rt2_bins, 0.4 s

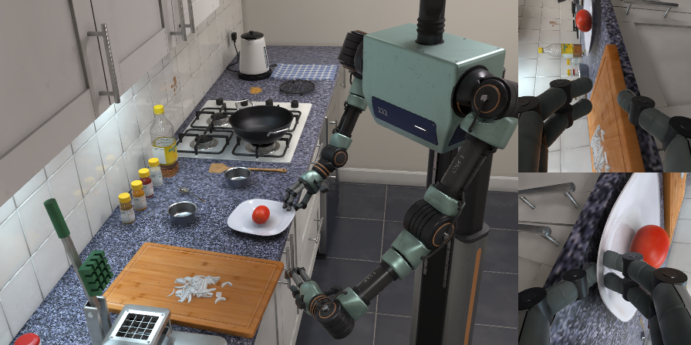R 214 -409 21, 84 3 -54, 54 2 84, 0, tips 0 -11 143, 12 5 145, -12 5 145. L 448 -50 51, -15 -96 -23, 4 23 -97, 23, tips 0 21 146, 12 -19 147, -12 -19 147. Camera 1169 1032 1115, -44 -75 -48, -84 53 -6

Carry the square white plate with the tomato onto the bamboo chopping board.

0 128 130 129 127 118 130 254 128 131 126 128 125 127 128 125 127 128 128 128 128 128 128 209 128 128 128 128 128 128 128 128 128
